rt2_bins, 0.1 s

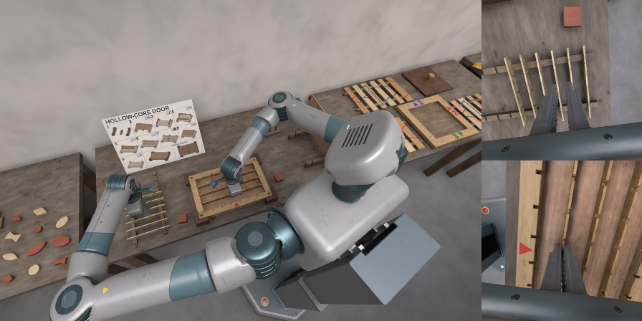R 393 115 866, 0 0 -100, 97 -26 0, 3. L 505 478 943, 0 0 -100, -97 26 0, 14. Base. Camera 15 349 1904, 42 -31 -85, -57 -82 2

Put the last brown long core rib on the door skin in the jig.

0 128 128 128 129 128 128 227 128 128 128 128 128 128 227 128 128 128
